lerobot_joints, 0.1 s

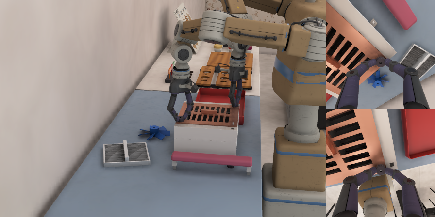R joints 110 1 -117 125 -58 2 -42, 251 -97 921, 0 0 -100, -31 -95 1, 16, tips 0 -17 145, 0 16 146. L joints 99 -2 -112 68 -72 15 27, 438 92 921, 0 1 -100, 68 73 0, 16, tips 0 16 145, 0 -16 145. Torso joints 535. Base. Camera 219 1773 1576, 16 -93 -35, -99 -17 0
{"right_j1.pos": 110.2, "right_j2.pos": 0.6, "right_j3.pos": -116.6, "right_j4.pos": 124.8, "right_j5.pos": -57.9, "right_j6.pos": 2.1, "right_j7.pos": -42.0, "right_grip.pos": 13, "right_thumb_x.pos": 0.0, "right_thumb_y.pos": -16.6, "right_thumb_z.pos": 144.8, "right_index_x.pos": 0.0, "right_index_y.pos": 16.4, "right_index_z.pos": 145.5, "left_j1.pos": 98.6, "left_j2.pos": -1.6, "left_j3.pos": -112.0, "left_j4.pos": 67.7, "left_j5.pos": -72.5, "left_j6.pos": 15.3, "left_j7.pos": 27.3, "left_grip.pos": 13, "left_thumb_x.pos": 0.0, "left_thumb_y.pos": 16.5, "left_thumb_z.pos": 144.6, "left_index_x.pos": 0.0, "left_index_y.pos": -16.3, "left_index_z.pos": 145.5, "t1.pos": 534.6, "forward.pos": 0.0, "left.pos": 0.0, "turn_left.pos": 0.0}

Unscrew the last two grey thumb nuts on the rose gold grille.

{"right_j1.pos": 110.8, "right_j2.pos": -0.6, "right_j3.pos": -118.5, "right_j4.pos": 124.4, "right_j5.pos": -55.9, "right_j6.pos": 1.7, "right_j7.pos": -69.3, "right_grip.pos": 1, "right_thumb_x.pos": 0.0, "right_thumb_y.pos": 11.4, "right_thumb_z.pos": 129.8, "right_index_x.pos": 0.0, "right_index_y.pos": -23.6, "right_index_z.pos": 120.5, "left_j1.pos": 97.8, "left_j2.pos": -1.5, "left_j3.pos": -112.2, "left_j4.pos": 67.0, "left_j5.pos": -71.7, "left_j6.pos": 15.1, "left_j7.pos": 54.8, "left_grip.pos": 1, "left_thumb_x.pos": 0.0, "left_thumb_y.pos": -12.6, "left_thumb_z.pos": 128.6, "left_index_x.pos": 0.0, "left_index_y.pos": 25.7, "left_index_z.pos": 118.5, "t1.pos": 539.7, "forward.pos": 0.2, "left.pos": -0.1, "turn_left.pos": 0.0}
